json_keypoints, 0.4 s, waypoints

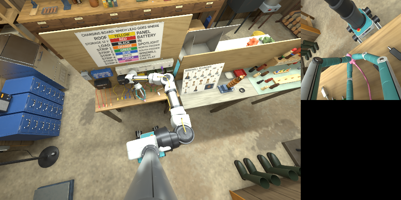R 469 -48 30, -57 -21 -79, 74 28 -61, 8, tips 0 -5 196, 11 3 198, -13 4 198. Base. Camera 40 -18 1048, 36 -9 -93, -24 -97 0
{"arm": {"points": [537.7, -22.6, 124.9, 458.9, -52.1, 38.2, 479.4, -44.4, 21.4], "thumb": [0.0, -5.4, 195.8], "index": [11.3, 2.9, 198.3], "middle": [-13.0, 3.6, 198.1]}, "base": [0.0, 0.0, 0.000]}

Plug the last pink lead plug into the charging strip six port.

{"arm": {"points": [537.3, -22.7, 128.8, 459.6, -51.9, 41.3, 477.7, -45.1, 26.3], "thumb": [0.0, 2.2, 193.1], "index": [-12.7, -5.0, 187.3], "middle": [11.1, -3.3, 188.1]}, "base": [0.0, -0.8, 0.000]}
